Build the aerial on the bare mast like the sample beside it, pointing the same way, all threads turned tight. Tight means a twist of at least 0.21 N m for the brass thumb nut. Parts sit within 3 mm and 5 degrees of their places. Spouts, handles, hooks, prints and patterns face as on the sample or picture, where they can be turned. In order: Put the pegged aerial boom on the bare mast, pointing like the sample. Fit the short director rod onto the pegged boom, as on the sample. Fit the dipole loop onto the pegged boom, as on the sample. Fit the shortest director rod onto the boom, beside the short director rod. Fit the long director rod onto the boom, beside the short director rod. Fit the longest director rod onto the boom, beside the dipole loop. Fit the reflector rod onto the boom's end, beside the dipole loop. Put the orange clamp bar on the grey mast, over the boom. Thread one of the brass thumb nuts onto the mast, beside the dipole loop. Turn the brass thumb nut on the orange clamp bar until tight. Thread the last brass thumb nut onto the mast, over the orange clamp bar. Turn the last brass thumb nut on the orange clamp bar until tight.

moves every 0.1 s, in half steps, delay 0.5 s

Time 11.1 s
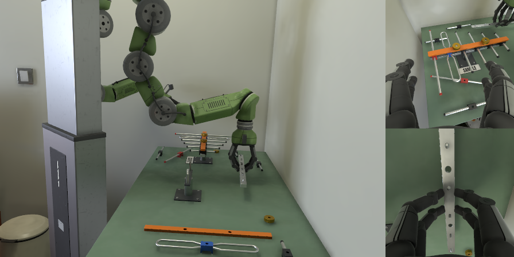C512 R549593530501600500599499487014t518484646i518514646m482514646r482485646e474541521 L486563628575562477469503405126t518574647i518426647m482426647r482574647e391535583

R405464449
R403468451500498502500
R402474455500496502500
R401478459
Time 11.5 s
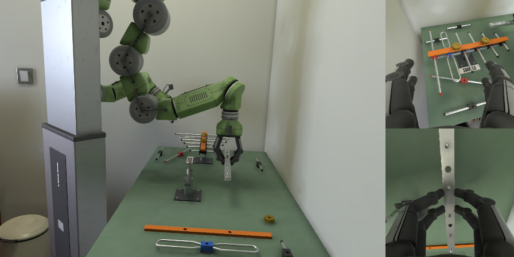C512 R532583517501600501599499490014t518484646i518514646m482514646r482485646e459540519 L486563629575562477469503405126t518574647i518426647m482426647r482574647e391535584

R407486464
R418492470
R441496480
R462500487
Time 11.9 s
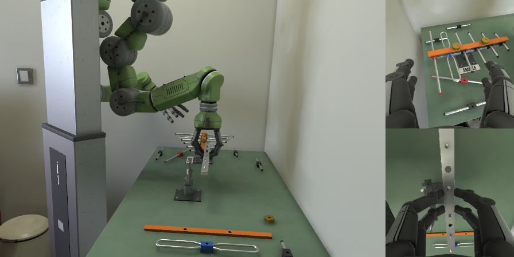C512 R512575507501600500600499492014t518484646i518514646m482514646r482485646e443535525 L485563628575562477469503405126t518574647i518426647m482426647r482574647e391535584

R483502493500498502500
hold
hold
hold
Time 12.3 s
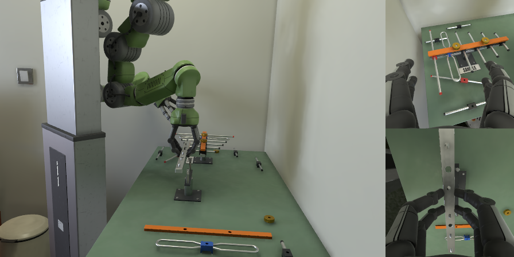C512 R494572500501600500600499493014t518484646i518514646m482514646r482485646e433531540 L485563629575562477469503405126t518574647i518426647m482426647r482574647e391535583

hold
R506498499
R514500498
R529502499
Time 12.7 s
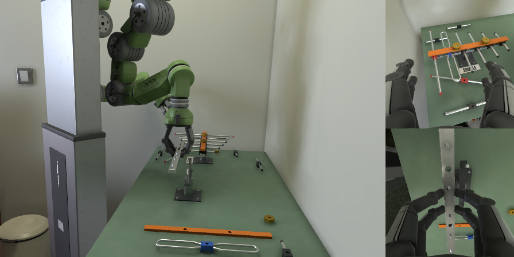C512 R491572499500600500600500494014t518484646i518514646m482514646r482485646e433530546 L485563629575562477469503405126t518574647i518426647m482426647r482574647e391535583

R539504498500502498500
R537510498
R527516498
R514518498
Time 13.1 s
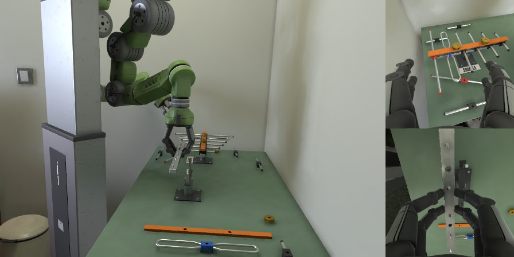C512 R491572498500600500600500494014t518484646i518514646m482514646r482485646e433530545 L485563629575562477469503405126t518574647i518426647m482426647r482574647e391535583

R504516499
R500516500
R498516500
R498516500
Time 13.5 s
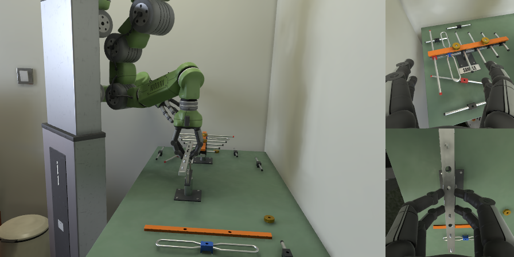C512 R499574498500600500600500493014t518484646i518514646m482514646r482485646e436532538 L485563629575562477469503405126t518574647i518426647m482426647r482574647e391535584

R500518500
R500524498
R498528498
R498526500
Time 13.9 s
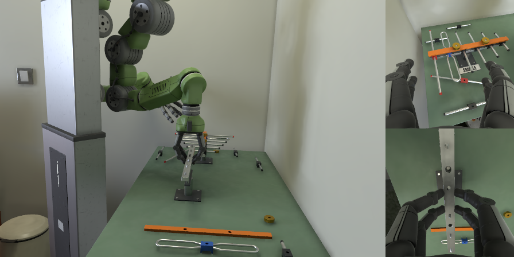C512 R500578498501600500600499493014t518484646i518514646m482514646r482485646e436534537 L485563629575562477469503405126t518574647i518426647m482426647r482574647e391535583

R498522500
R500520498
R500518498
R498516500
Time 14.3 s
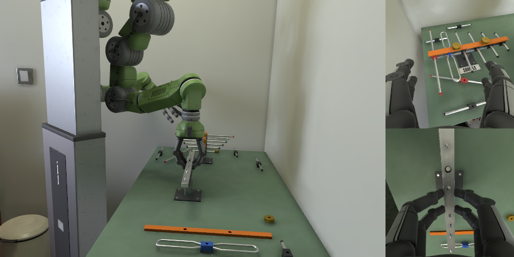C512 R500583498501600500600499493014t518484646i518514646m482514646r482485646e435535538 L485563629575562477469503405126t518574647i518426647m482426647r482574647e391535583

R498512500
hold
hold
R500500498
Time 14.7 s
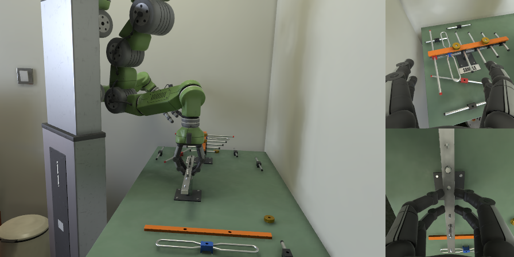C512 R500588498501600500600499493014t518484646i518514646m482514646r482485646e435535538 L485563629575562477469503405126t518574647i518426647m482426647r482574647e391535583

hold
Rt500516493i500476489m500476489r500524489
Rt500506498i500492497m500491497r500509497
Rt500499500i500501500m500501500r500499500
Rt500499500i500501500m500501500r500499500
Rt500498500i500501500m500501500r500499500
R498502500t500498500i500502500m500502500r500499500
